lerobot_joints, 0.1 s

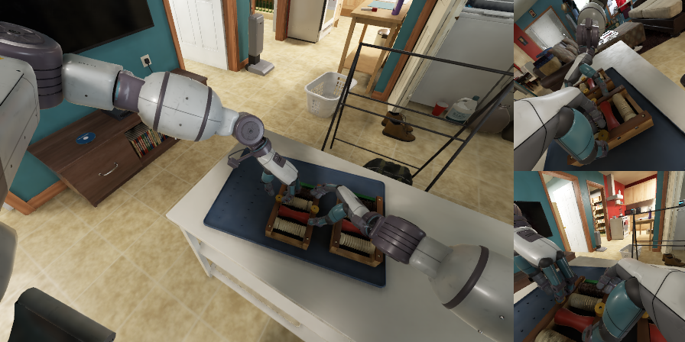R joints 63 53 -78 118 18 -29 95, 587 -14 857, -1 68 -74, 99 11 9, 82, tips 25 7 154, 33 110 155, 10 110 154. L joints 109 49 -118 108 110 -33 -47, 586 112 872, 0 1 -100, -3 100 1, 26, tips 21 -35 153, 33 -81 155, 9 -81 155. Torso joints 507. Camera 169 28 1473, 61 23 -76, 36 -93 0
{"right_j1.pos": 62.6, "right_j2.pos": 52.9, "right_j3.pos": -77.7, "right_j4.pos": 118.1, "right_j5.pos": 18.3, "right_j6.pos": -29.2, "right_j7.pos": 95.2, "right_grip.pos": 69, "right_thumb_x.pos": 24.7, "right_thumb_y.pos": 7.2, "right_thumb_z.pos": 153.6, "right_index_x.pos": 33.4, "right_index_y.pos": 109.6, "right_index_z.pos": 154.8, "right_middle_x.pos": 9.7, "right_middle_y.pos": 110.0, "right_middle_z.pos": 153.9, "left_j1.pos": 109.2, "left_j2.pos": 49.3, "left_j3.pos": -118.1, "left_j4.pos": 108.2, "left_j5.pos": 109.7, "left_j6.pos": -33.3, "left_j7.pos": -47.2, "left_grip.pos": 22, "left_thumb_x.pos": 21.1, "left_thumb_y.pos": -35.1, "left_thumb_z.pos": 153.1, "left_index_x.pos": 33.3, "left_index_y.pos": -81.4, "left_index_z.pos": 154.7, "left_middle_x.pos": 8.9, "left_middle_y.pos": -80.8, "left_middle_z.pos": 154.7, "t1.pos": 506.5}

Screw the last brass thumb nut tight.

{"right_j1.pos": 62.4, "right_j2.pos": 52.7, "right_j3.pos": -77.8, "right_j4.pos": 117.8, "right_j5.pos": 18.1, "right_j6.pos": -29.2, "right_j7.pos": 95.1, "right_grip.pos": 69, "right_thumb_x.pos": 21.0, "right_thumb_y.pos": 7.4, "right_thumb_z.pos": 153.4, "right_index_x.pos": 33.3, "right_index_y.pos": 109.1, "right_index_z.pos": 154.8, "right_middle_x.pos": 8.9, "right_middle_y.pos": 109.0, "right_middle_z.pos": 154.4, "left_j1.pos": 112.0, "left_j2.pos": 50.2, "left_j3.pos": -122.5, "left_j4.pos": 112.3, "left_j5.pos": 94.8, "left_j6.pos": -25.6, "left_j7.pos": -23.2, "left_grip.pos": 21, "left_thumb_x.pos": 20.9, "left_thumb_y.pos": -35.2, "left_thumb_z.pos": 153.1, "left_index_x.pos": 33.3, "left_index_y.pos": -81.4, "left_index_z.pos": 154.7, "left_middle_x.pos": 8.9, "left_middle_y.pos": -80.2, "left_middle_z.pos": 154.6, "t1.pos": 505.9}
